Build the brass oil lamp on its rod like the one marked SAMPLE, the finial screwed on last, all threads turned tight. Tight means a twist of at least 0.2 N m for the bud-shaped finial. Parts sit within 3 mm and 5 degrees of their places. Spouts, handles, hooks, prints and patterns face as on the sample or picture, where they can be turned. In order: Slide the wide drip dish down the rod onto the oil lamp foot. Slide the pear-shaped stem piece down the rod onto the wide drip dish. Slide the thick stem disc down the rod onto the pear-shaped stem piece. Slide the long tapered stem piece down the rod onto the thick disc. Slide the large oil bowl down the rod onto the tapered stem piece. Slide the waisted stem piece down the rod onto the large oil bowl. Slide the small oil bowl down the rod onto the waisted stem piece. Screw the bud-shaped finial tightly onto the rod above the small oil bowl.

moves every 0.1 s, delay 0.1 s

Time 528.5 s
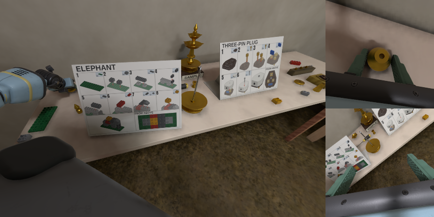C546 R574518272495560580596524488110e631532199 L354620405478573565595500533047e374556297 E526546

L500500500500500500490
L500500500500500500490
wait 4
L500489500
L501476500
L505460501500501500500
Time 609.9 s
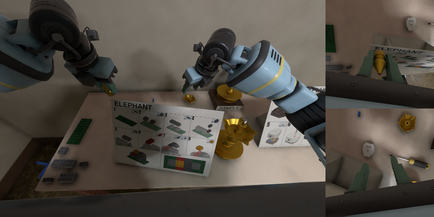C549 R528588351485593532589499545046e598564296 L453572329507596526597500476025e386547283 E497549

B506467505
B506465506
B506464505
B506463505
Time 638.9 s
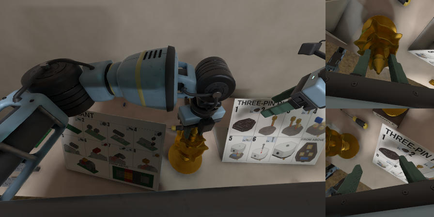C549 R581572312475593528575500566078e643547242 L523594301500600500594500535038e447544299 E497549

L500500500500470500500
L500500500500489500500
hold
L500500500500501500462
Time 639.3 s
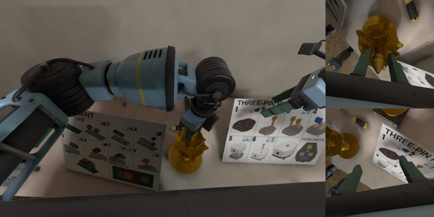C549 R581572312475593528575500566078e643547242 L523594301500600500574500567038e447544299 E497549

L500500500500501500500
hold
hold
L501500501500504500500
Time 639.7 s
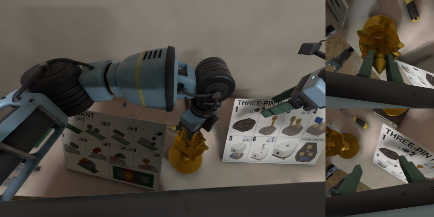C549 R581572312475593528575500566078e644547242 L523594300500600500575500566025e447544299 E497549

L501500501500522500500
L501500501500542500500
L501500501500552500500
L501500501500554500500
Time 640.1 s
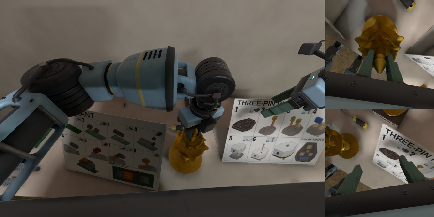C549 R581572312475593528575500566078e644547242 L523594300500600500596500530025e447544299 E497549

L501500501500554500500
L501500501500554500500
L501500501500555500500
L501500501500554500500
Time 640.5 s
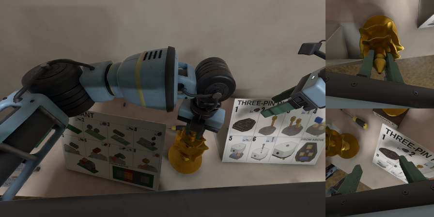C549 R581572312475593528575500566078e643547242 L523594300500600500587500451025e447544299 E497549

L500500501500554500500
L500500502500554500500
L500500502500553500500
L500500502500553500500
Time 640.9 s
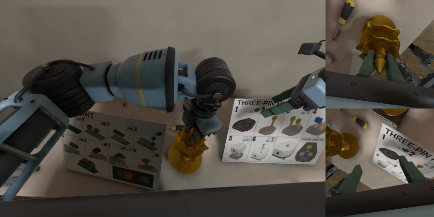C549 R581572312475593528575500566078e643547242 L523594300500600500524500403025e447545299 E497549

L500500502500554500500
L500500502500554500500
L500500502500554500500
L500500502500554500500
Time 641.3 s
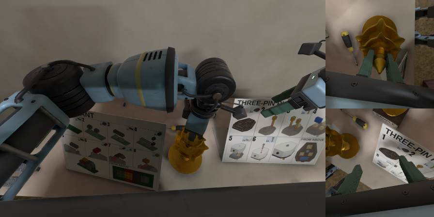C549 R581572312475593528575500566078e643547242 L523594300500600500446500416025e447545299 E497549

L500500503500553500500
L500500503500554500500
L500500503500554500500
L501500503500554500500
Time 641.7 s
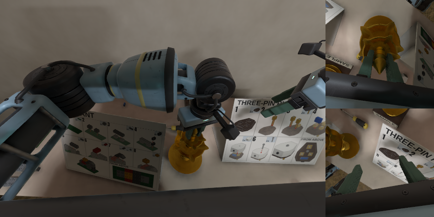C549 R581572312475593528575500566078e644547242 L523594300500600500402500481025e447545299 E497549

L501500503500554500500
L501500503500554500500
L501500503500553499500
L501500503501553499500
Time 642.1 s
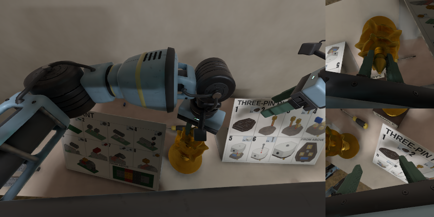C549 R581572312475593528575500566078e644547242 L523595300499600500419500558025e447545299 E497549

L501500503501554499500
L502500503500550499500
L502500502500532499500
hold
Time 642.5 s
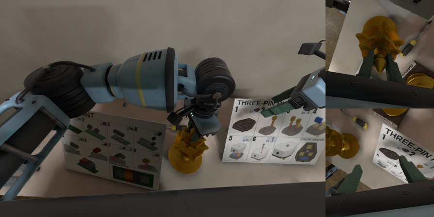C549 R581572312475593528575500566078e644547242 L523595300499600500479500598025e447545299 E497549

hold
hold
L500500500500500500500
hold
hold
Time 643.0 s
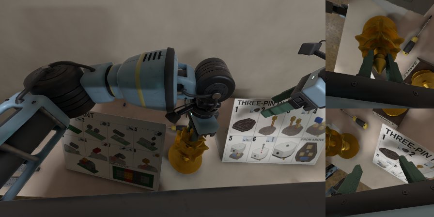C549 R581572312475593528575500566078e643547242 L523595300499600500483500599025e447545299 E497549

hold
L501500501500493499513
L502500502500483499500
L501500502500468500500
L501500500500455500500
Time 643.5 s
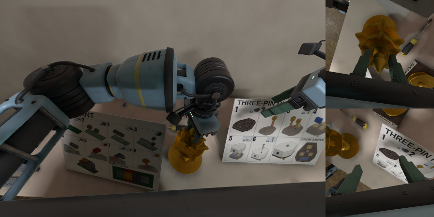C549 R581572312475593528575500566078e643547242 L523595300500600500471500596038e447546299 E497549

L500500500500449500500
L500500500500448500500
L500500500500448500500
L500500500500448500500
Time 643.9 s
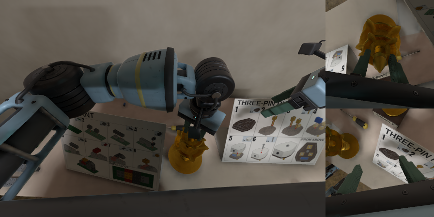C549 R581572312475593528575500566078e643547242 L523595301500600500415500552038e447545299 E497549

L500500500500449500500
L500500500499448500500
L500500500499447500500
L500500500500448500500
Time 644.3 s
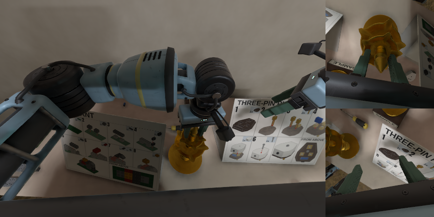C549 R581572312475593528575500566078e643547242 L523595301500600501401500486038e447545299 E497549

L500500500500449500500
L500500500500448500500
L500500500500448500500
L500500500500448500500
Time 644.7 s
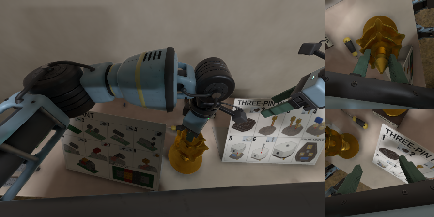C549 R581572312475593528575500566078e643547242 L523595301500600500449500414038e447545299 E497549

L500500500500448500500
L500500500500449500500
L500500500500449500500
L500500500499449500500
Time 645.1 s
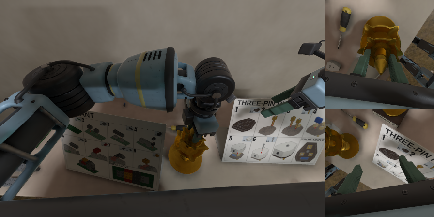C549 R581572312475593528575500566078e643547242 L523595301500600500525500403038e447545299 E497549

L500500500499448500500
L500501500500448500500
L500500500500448501500
L499500500500448501500
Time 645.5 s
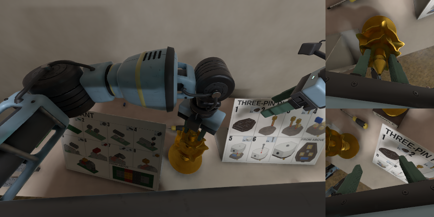C549 R581572312475593528575500566078e643547242 L523595301500600500586500449038e447545299 E497549

L500500500500448500500
L500500500500448500500
L500500500500448500500
L500500500500452500500
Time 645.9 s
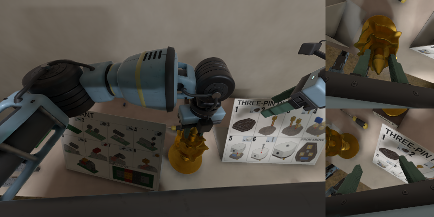C549 R581572312475593528575500566078e643547242 L523595301500600500597500525038e447545299 E497549

L500500500500470500500
hold
hold
L500500500500500500462
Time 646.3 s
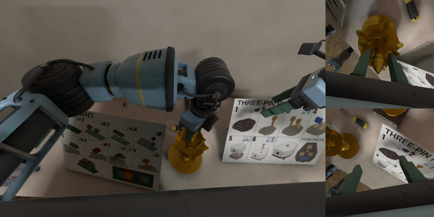C549 R581572312475593528575500566078e643547242 L523595301500600500575500566038e447544299 E497549

hold
hold
hold
L501500501500504500500
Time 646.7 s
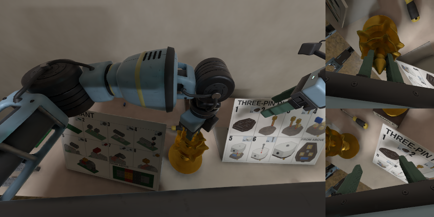C549 R581572312475593528575500566078e644547242 L523595300500600500575500566025e447545299 E497549

L501500501500523500500
L502500501500543500500
L501500501500552500500
L501500501500553500500
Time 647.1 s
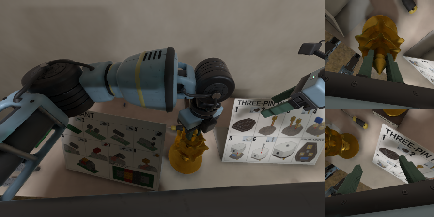C549 R581572312475593528575500566078e644547242 L523595300500600500592500538025e447545299 E497549

L501500501500554500500
L501500501500554500500
L501500501500554499500
L501500501500554499500
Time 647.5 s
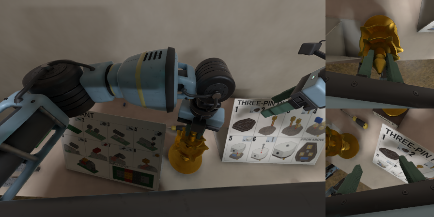C549 R581572312475593528575500566078e643547242 L523595300500600500591500459025e447545299 E497549

L501500501500554500500
L500500501500554500500
L500500502500554499500
L500500502500554499500
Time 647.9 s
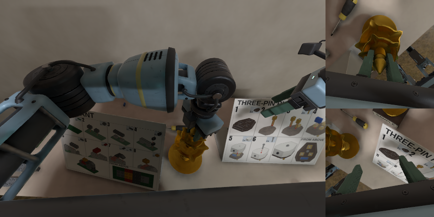C549 R581572312475593528575500566078e643547242 L523595300500600500534500406025e447545299 E497549

L500500502500554500500
L500500502500554500500
L500500502500554500500
L500500502500554500500
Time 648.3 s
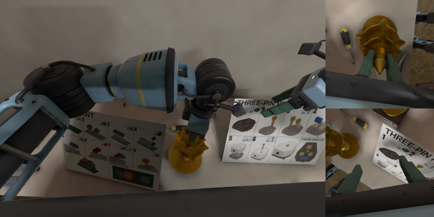C549 R581572312475593528575500566078e643547242 L523595300500600500455500411025e447545299 E497549

L500500503500554500500
L500500503500554500500
L501500503500554500500
L501500503500554500500
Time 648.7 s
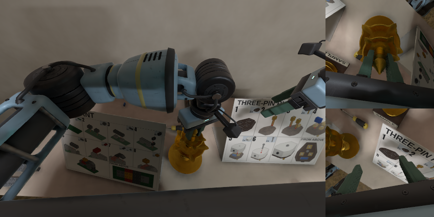C549 R581572312475593528575500566078e644547242 L523595300500600500404500472025e447545299 E497549

L501500503500554499500
L501500503500554499500
L501500503501554499500
L501500503501553499500
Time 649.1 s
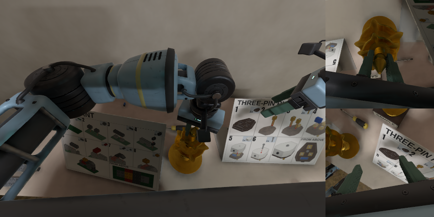C549 R581572312475593528575500566078e644547242 L523595300499600500414500551025e447546299 E497549

L502500503500554499500
L502500503500550499500
L502500502500531499500
L502500502500511499500
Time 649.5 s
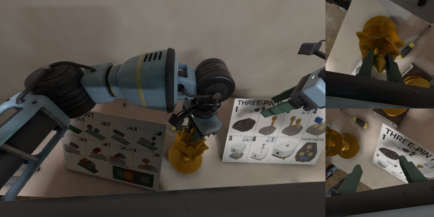C549 R581572312475593528575500566078e644547242 L523595300499600500475500597025e447546299 E497549

hold
hold
L500500501500500500500
hold
hold
hold
L500500500
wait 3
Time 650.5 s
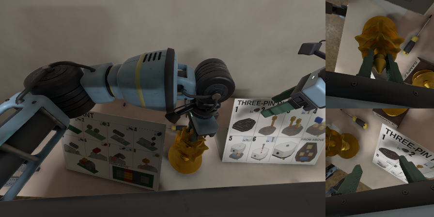C549 R581572312475593528575500566078e643547242 L523595300499600500484500599025e447546299 E497549

L500500500500499500513
L501500501500492499500
L502500502500483499500
L501500501500468500500
L500500500500454500500
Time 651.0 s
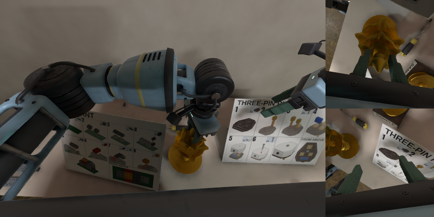C549 R581572312475593528575500566078e643547242 L523595300500600500472500596038e447546299 E497549

L500500500500448500500
L500500500500447500500
L500500500500447500500
L500500500500447500500
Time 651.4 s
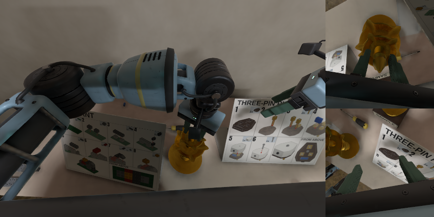C549 R581572312475593528575500566078e643547242 L523595300500600500414500552038e447546299 E497549

L500500500500447500500
L500500500500447500500
L500500500500446500500
L500500500500446500500
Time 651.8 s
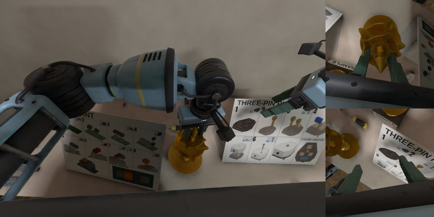C549 R581572312475593528575500566078e643547242 L523595300500600501403500474038e447545299 E497549

L500500500499447500500
L500500500499447500500
L500500500500447500500
L500500500500447500500
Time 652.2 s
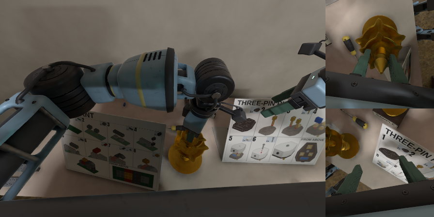C549 R581572312475593528575500566078e643547242 L523595300500600500453500412038e447546299 E497549

L500500500500447500500
L500500500500447500500
L500500500500447500500
L500500500500447500500
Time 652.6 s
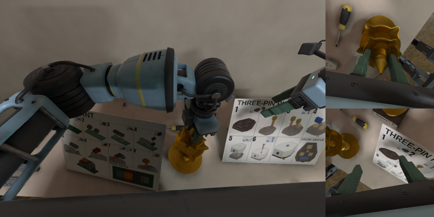C549 R581572312475593528575500566078e643547242 L523595300500600500530500405038e447545299 E497549

L500500500500447501500
L500500500500446501500
L500500500500447500500
L500500500500447500500
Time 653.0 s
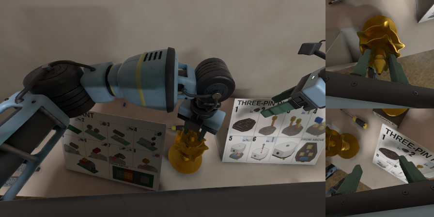C549 R581572312475593528575500566078e643547242 L523595301500600500590500457038e447545299 E497549

L500500500500447500500
L500501500500447500500
L500501500500447500500
L500500500500447500500
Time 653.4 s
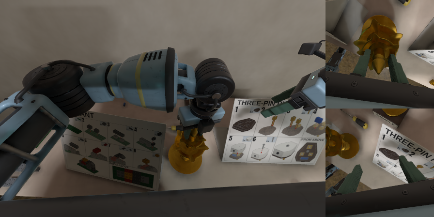C549 R581572312475593528575500566078e643547242 L523595301500600500594500535038e447545299 E497549

L500500500500447500500
L500500500500451500500
L500500500499469500500
hold
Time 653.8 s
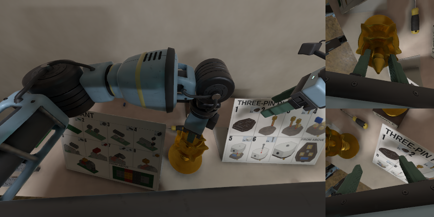C549 R581572312475593528575500566078e643547242 L523595301500600501542499591038e447545299 E497549

hold
L500500500500500500462
hold
hold
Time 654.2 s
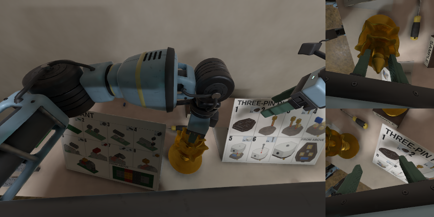C549 R581572312475593528575500566078e643547242 L523595301500600500533500595033e447545299 E497549

hold
L500500502501504500500
L500500502501523500500
L500500502501543500500
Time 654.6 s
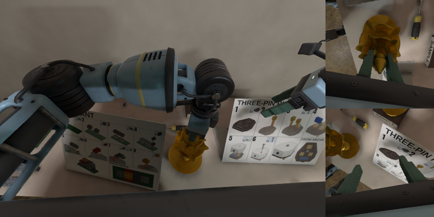C549 R581572312475593528575500566078e644547242 L523595300500600500533500594025e447545299 E497549

L500500502501552500500
L501500502500554500500
L501500502500555500500
L501500502500555499500
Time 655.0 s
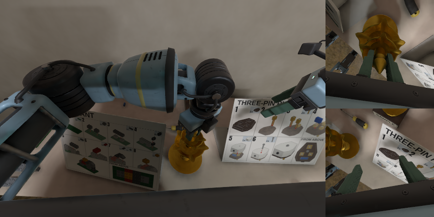C549 R581572312475593528575500566078e644547242 L523595300500600500588500548025e447545299 E497549

L501500502501555499500
L501500502501556499500
L501500502500555499500
L501500502500555499500
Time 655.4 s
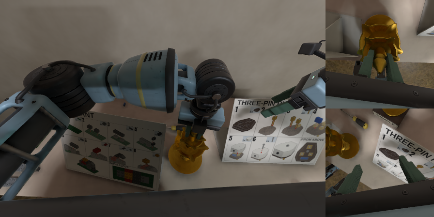C549 R581572312475593528575500566078e644547242 L523595300499600500595501468025e447545299 E497549

L501500502500555499500
L501500502500555499500
L501500502500555499500
L501500502500555499500
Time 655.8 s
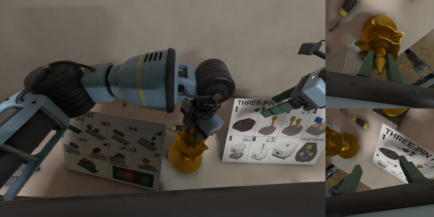C549 R581572312475593528575500566078e644547242 L523595300499600500541500409025e447545299 E497549

L501500502500554499500
L501500502500555499500
L501500502500556499500
L501500502500555499500
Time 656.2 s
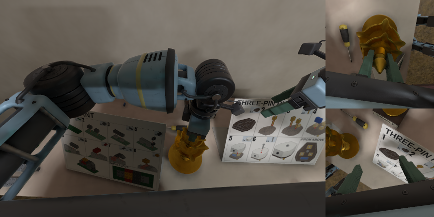C549 R581572312475593528575500566078e644547242 L523595300499600500461500408025e447545299 E497549

L501500502500554499500
L501500502500554500500
L501500502500555500500
L501500502500555500500
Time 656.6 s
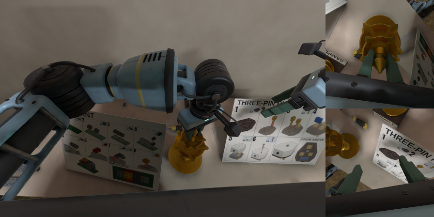C549 R581572312475593528575500566078e644547242 L523595300500600500406500466025e447546299 E497549

L501500502500555500500
L501500502500553500500
L501500502500544500500
L501500502500532500500
